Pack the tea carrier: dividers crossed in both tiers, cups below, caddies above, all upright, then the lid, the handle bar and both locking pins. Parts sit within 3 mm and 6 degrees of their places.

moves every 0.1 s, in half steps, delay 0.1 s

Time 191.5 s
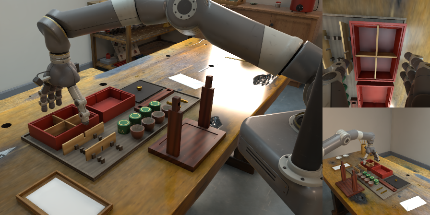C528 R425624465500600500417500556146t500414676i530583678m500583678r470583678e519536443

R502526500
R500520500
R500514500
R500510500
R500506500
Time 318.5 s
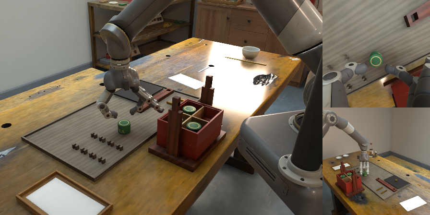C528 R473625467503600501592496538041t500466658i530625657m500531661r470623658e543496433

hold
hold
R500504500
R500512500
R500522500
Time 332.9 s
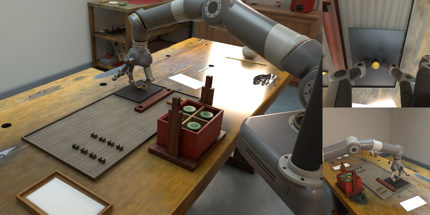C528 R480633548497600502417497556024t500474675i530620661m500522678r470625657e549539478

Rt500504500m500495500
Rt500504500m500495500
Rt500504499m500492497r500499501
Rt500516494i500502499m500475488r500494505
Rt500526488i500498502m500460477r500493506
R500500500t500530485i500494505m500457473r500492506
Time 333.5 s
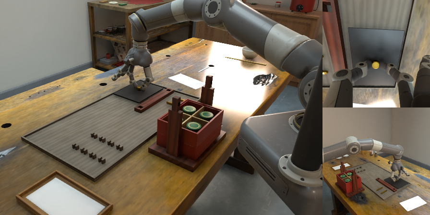C528 R480633548497600502417497556016t500477675i530620661m500517677r470622659e549539478

Ri500492506m500457474r500492506
Ri500492506m500457474r500492506
Rt500529486i500494504r500492505
Ri500494504r500492505
Ri500495503r500492505
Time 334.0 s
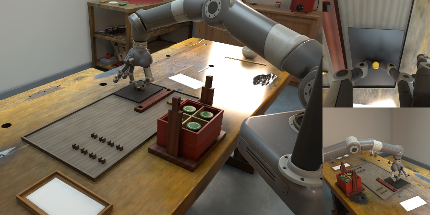C528 R480633548497600502417497556015t500478675i530610669m500517677r470610668e549539478

R500496500i500494503r500492505
R500482498i500495503r500492505
R502464494i500495503r500492504
R510456471i500494503
R520456443i500497502
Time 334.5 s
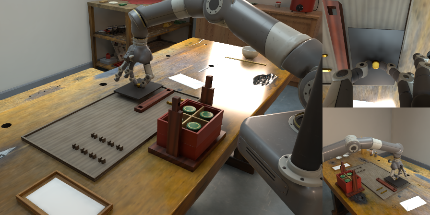C528 R480627545497600502417497556015t500478675i530601674m500517677r470597675e551532477

R525462428i500498501r500497501
R526468422i500498501e540414473
R526472422i500499500e538424471
R526470424498500500500e533430464
R524470422i500499500
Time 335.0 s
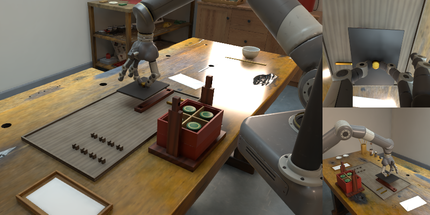C528 R487619526497600503417496556015t500478675i530598675m500517677r470594676e559512470

R524470422
R526470424i500497501
R526470424
R526472422
R526472422
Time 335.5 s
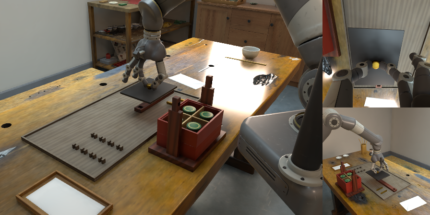C528 R494611505497600502417496556015t500478675i530596676m500517677r470594676e567495458

R526470422
R524470424498500500500
R524470422
R526472424
R526472426
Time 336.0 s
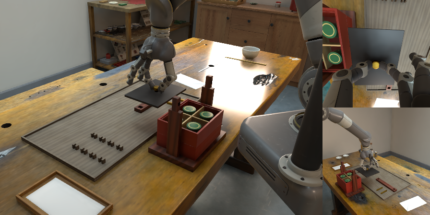C528 R501604483496600502417496556015t500478675i530595676m500517677r470594676e575482442

R523478430
R516496451
R508514475
R503514492
hold
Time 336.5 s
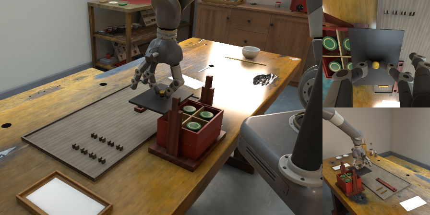C528 R505603469497600502417496556015t500478675i530595676m500517677r470594676e580477432

hold
hold
R513500493
R527498482
R542496471502502500500
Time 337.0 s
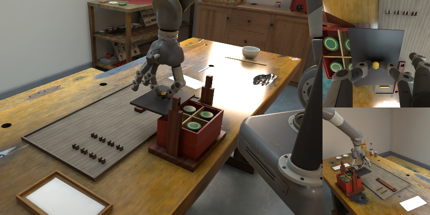C528 R507603468497600501417497556015t500478675i530595676m500517677r470594676e581476431

R553498464
R559500460
R559498462
R557498462
R553500464
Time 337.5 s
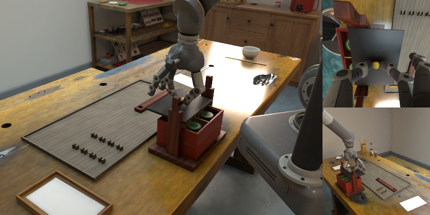C528 R524603457496600503418495556015t500478675i530595676m500517677r470594676e591471414

R536510475
R519520487
R506518496
R502510498t500522490i500499500m500466482
R500504500t500508497i500499500m500488495
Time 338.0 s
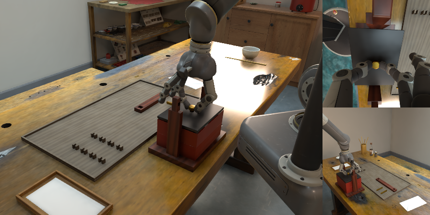C528 R529606453497600502418496556015t500478675i530595676m500517677r470594676e592470412

R500502500t500499500i500501500m500501500
Rt500498500i500501500m500502500
R500500500t500497500m500503500
Rt500496500m500503500
Rt500493500i500514492m500508500r500514493
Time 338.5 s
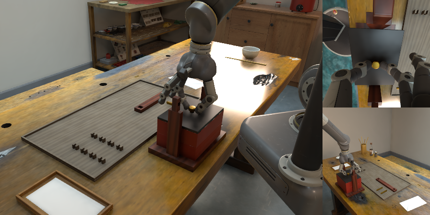C528 R529607453497600502418496556021t500475675i530596676m500520678r470594676e592470412

Rt500492501i500517491r500520489
Rt500492501i500517490r500522487
Rt500493501i500516489r500516489
Ri500511491r500511491
Ri500509492r500507494
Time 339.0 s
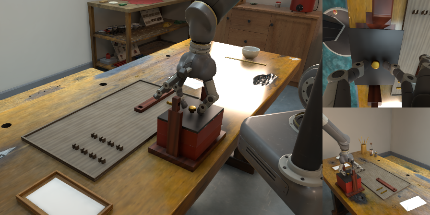C528 R529607453497600502418496556037t500467675i530620661m500528678r470620661e592470412

Rt500497501i500504496
Ri500503497r500503498
Rt500498501i500503497
Rt500499501
Ri500506494
R500496500t500500501
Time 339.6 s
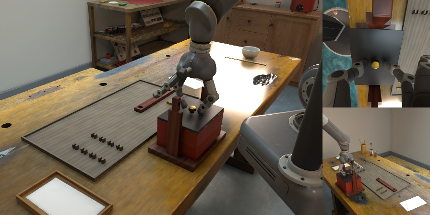C528 R529606453497600502418496556038t500466676i530617663m500528678r470624658e592470412

R500488500r500502498
R500482500t500503500
R500484500t500504499
R500490500t500504499
hold
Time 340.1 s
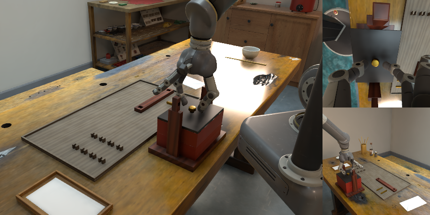C528 R529603453497600502418496556037t500467676i530619662m500528678r470623659e593470409

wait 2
Rt500498501m500503501
Rt500482506m500518505
Rt500460506m500540505
Rt500445500m500549501
Rt500455496m500546495
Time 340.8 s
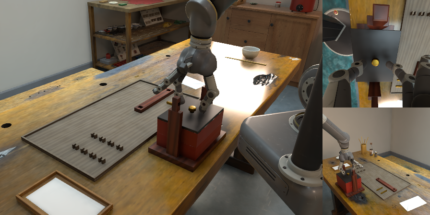C528 R529603453497600502418496556083t500447682i530619662m500553683r470623659e593470409

Rt500473495
Rt500484495
Rt500491497m500505499
hold
R500494502t500498499
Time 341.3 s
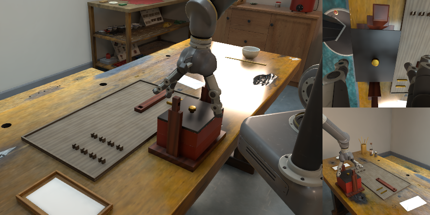C528 R529603453497600502418496556152t500408676i530619662m500591678r470623659e593470409

R500484504
R491480517t500509500m500491500r500502498
R479486539t500511500m500488500
R467494560500502500500t500511500m500489500
R458496575t500509499m500490499
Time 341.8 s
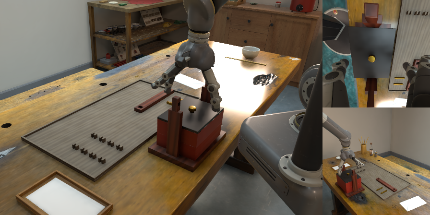C528 R527600457497600502417496556145t500414677i530619662m500583679r470622659e593470411

R456496581500502500500t500508499m500489499
R454498581500504500500t500507499m500489499
R456502581t500506500m500488500
R458504581502498500500t500507500m500487500
R458512581502488500500t500507500m500487500
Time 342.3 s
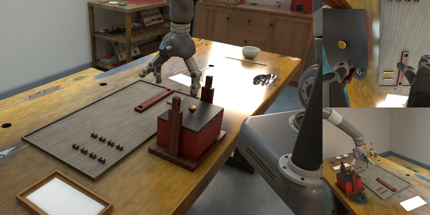C528 R513599482498600502419497558114t500427676i530619662m500564678r470622660e582477435

R462524579502480502500t500508500m500487500
R468536578500474502500t500509500m500487499e478544577
R472546574502472502500t500509500m500488494
R475552572502482502500t500510500m500488489
R473554568502496500500t500510500m500487484
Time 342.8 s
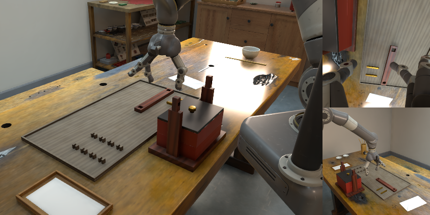C528 R505607501497600501409497542086t500436676i530619662m500546676r470622660e576487452

R473556568502508500500t500510500m500491488
R473558568502520502500t500510500m500497493
R477558561502524502500t500511493m500499498
R480562547502518502500t500512489
R488556529502512502500t500512485
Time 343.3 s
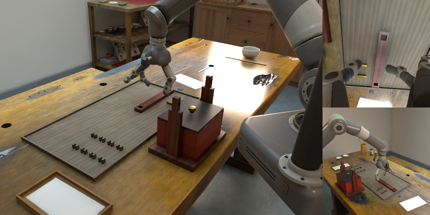C528 R497625522497600501415497552057t500453673i530619662m500534660r470622660e565507469

R495540512t500510489m500498500
R498520502t500508498i500504496m500490496r500501499
R498506500t500496504i500506495m500499500r500503497
Rt500498500m500502500
Rt500500495
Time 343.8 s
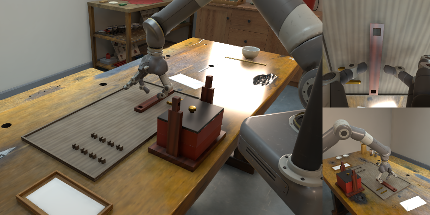C528 R496633524497600501416497555039t500465663i530619662m500528658r470621660e563510471

Rt500505497i500501499m500493498r500502498
R504502504t500502497i500501499m500500501r500503497
R509506511500502500500t500504498i500499501m500492498r500501499
R511508515t500500498i500502498m500505501r500505496
R511508517t500499499i500501499
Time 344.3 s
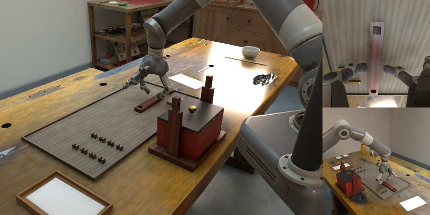C528 R497633526497600502417496556037t500467659i530624658m500527659r470620661e563511472

R509514513
R506524504i500502498r500502498
R500528500
R500522498
R500516500
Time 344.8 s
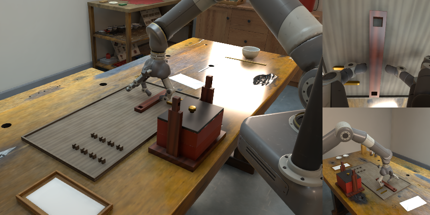C528 R498639528497600501417496556044t500465658i530623659m500532660r470625657e563514474

R500510500i500503497
hold
hold
R502500500t500506500i500502498m500496500
Rm500495500
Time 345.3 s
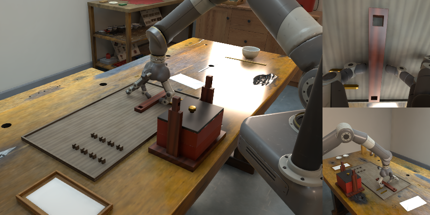C528 R498641528497600502417496556043t500466658i530622659m500532660r470625657e563515474

R500502500t500506500
Rt500504500m500495500
Rt500498500m500495500
hold
Rt500502498m500495498r500499501
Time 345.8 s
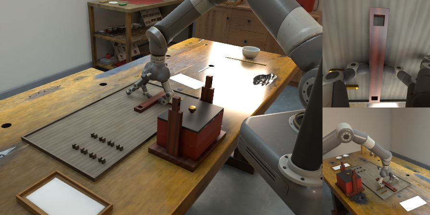C528 R498641528497600502417496556032t500470658i530622660m500526660r470625657e562515474

Rt500511495i500499500m500485492r500494505
Rt500518492i500496503m500475485r500493506
Rt500519491i500493506m500473484r500493506
Rt500519491i500494504m500472484r500492506
Ri500495503r500492506
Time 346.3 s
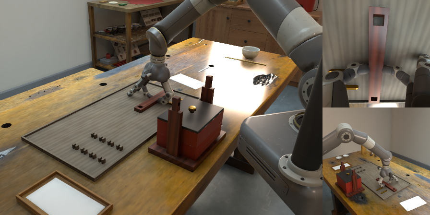C528 R498641528497600502417496556027t500473657i530614666m500523658r470618663e562515474

Ri500495503m500471484r500492506
Ri500492505r500492505
Ri500492505r500492505
R502498500500500498500i500492505r500492505
R502484498i500492505r500492505
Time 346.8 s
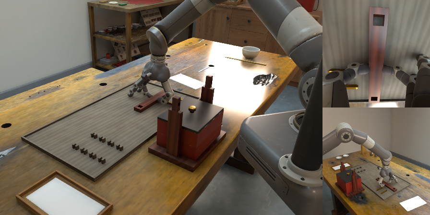C528 R498641528496600502417495556027t500473657i530609669m500523658r470609669e563515474

R502468494i500492505r500492505
R508452475
R514444453498500500500
R518444441
R521450437498500500500
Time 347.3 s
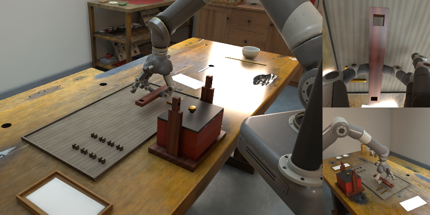C528 R501630521496600502417496556027t500473657i530601674m500523659r470601674e566506469

R521452435496500500500
R521452435
R521452435
R519452433498500500500
R519452433496500500500e534458452
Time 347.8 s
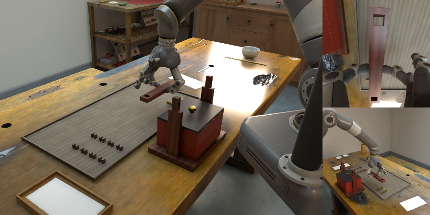C528 R506616503496600501417496556027t500473657i530600674m500523659r470601674e573491456

R521452433
R521452435
R519452435498500500500
R521452435496500500500
R523452436496500500500
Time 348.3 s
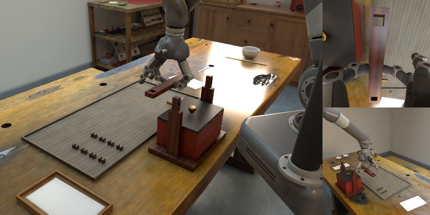C528 R513602482495600499417496556027t500473657i530600674m500523659r470601674e584478436

R521452433
R519452433498500500500
R519452435496500500500
R519454437
R516464451
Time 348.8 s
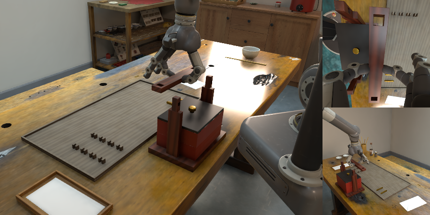C528 R518589464495600498417497556027t500473657i530600674m500523659r470601674e592471415

R510474467498500500500
R505486484
hold
hold
hold
